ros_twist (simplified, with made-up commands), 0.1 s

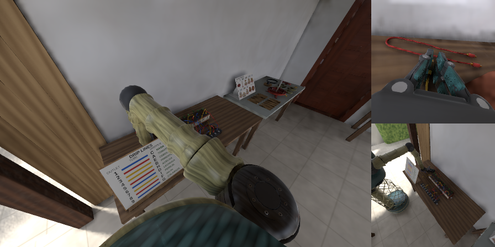R 906 -389 30, 77 -49 -41, -54 -84 0, 12. Base. Head -45 42. Camera 109 -60 859, 52 -53 -67, -71 -70 0

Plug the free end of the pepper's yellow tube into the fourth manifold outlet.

twist: {linear: {x: 0.001, y: -0.001, z: 0.019}, angular: {x: 0.00, y: 0.00, z: 0.00}}
gripper: {position: 0.000}
cmd_vel: {linear: {x: 0.000, y: 0.000}, angular: {z: 0.00}}
head: {pan: 0.00, tilt: 0.00}
